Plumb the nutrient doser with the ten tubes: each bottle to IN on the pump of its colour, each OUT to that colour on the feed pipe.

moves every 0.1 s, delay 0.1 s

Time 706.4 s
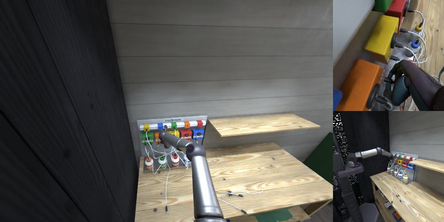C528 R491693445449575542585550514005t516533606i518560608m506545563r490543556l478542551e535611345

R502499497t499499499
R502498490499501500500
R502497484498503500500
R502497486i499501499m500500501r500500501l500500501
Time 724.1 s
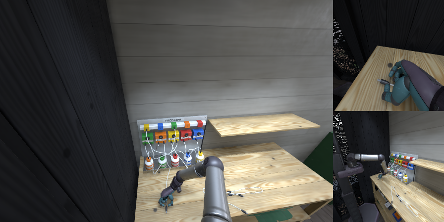C528 R497748343500585447400500499013t517527607i517566608m507544574r490540566l478539560e560631342

R500507496
R500503498
hold
hold
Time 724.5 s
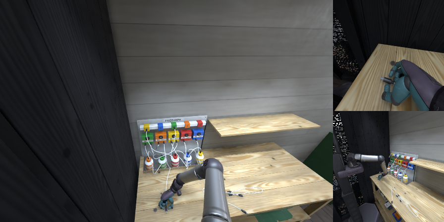C528 R497751341500585447400500499013t517527607i517566608m507544574r490540566l478539560e560634341

Rt501505500i501495500
hold
Rt500504500i500495500
Rt500502500i501495500
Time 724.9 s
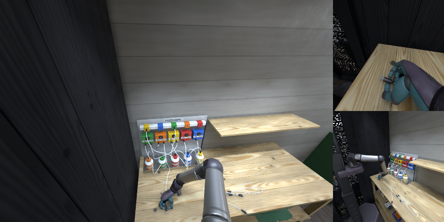C528 R497751341500585447400500499008t518530607i518563608m507544574r490540566l478539560e560634341

Rt500502500i501495500
Ri501495500
Rt500502498i500496498
Rt501512494i502488493m500500497r500500498l500500498
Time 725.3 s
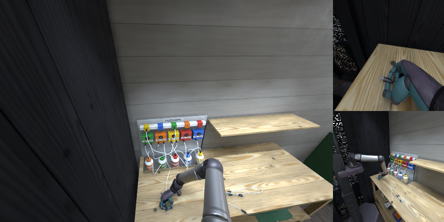C528 R497751341500585447400500499004t518532607i519558609m507544574r490540566l478539560e560634341

Rt502520488i504481487r500500497l501500497
Rt503522487i505480486m500500497
Ri504480486m500500497r500500497l501501497
R500498500m500500497r500500497
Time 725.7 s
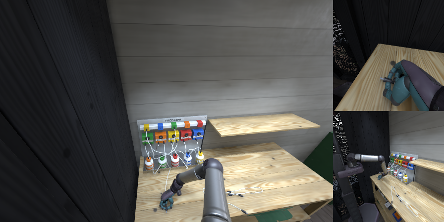C528 R497751341500585447400500499001t517534606i519556607m507544572r490540564l479539557e560634341

R500496502m500500497l500500498
R500492505m500500497r500500497l500500498
R500486509
R501475510m500500497r500501497l500501498
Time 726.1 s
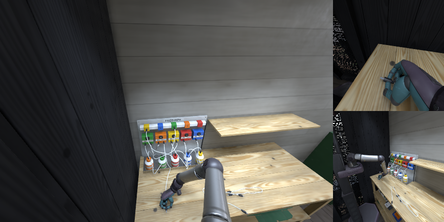C528 R497750342500585447400500499001t518534606i519557608m507544568r490540561l479540555e560633341

R501466510
R501471506m500500497r500501498l500501498
R500483503
hold
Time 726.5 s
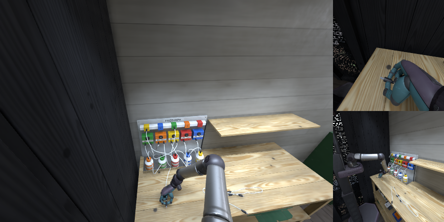C528 R498741345500585447400500499001t518535606i518557608m507544565r490541558l479541552e560626342

Rm500501499r499501499l500501499
hold
hold
R504482502499502498500r500502499
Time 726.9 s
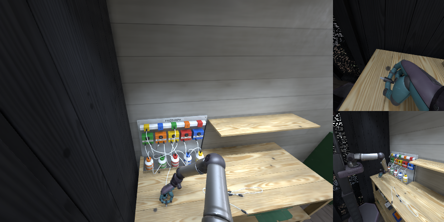C528 R497740346500585447400500499001t518535606i518557608m507545563r490542556l478542551e560625342

R507467505499505494500
R510461509497510491500
R510466510495514488500
R511472511493517487500
